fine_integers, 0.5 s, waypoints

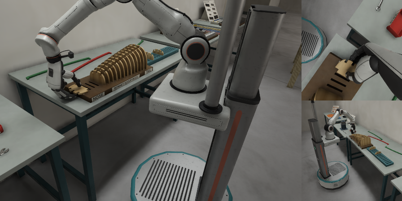R 637 89 842, -17 -68 -71, 18 68 -71, 37, tips 21 37 176, 33 95 178, 9 95 178, -14 57 94, -31 56 84. Base. Camera -56 873 1381, 27 -81 -51, -93 -35 6
63682,8922,84192,-3571,-27987,11578,3689,2094,3690,17625,3346,9507,17794,879,9509,17792,-1389,5747,9378,-3056,5564,8439,0,0,0

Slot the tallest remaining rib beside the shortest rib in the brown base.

63677,8893,84430,-3530,-27794,11943,3760,2075,3611,17618,3322,9497,17786,878,9601,17737,-1395,5777,9355,-3034,5573,8433,5,-5,-1
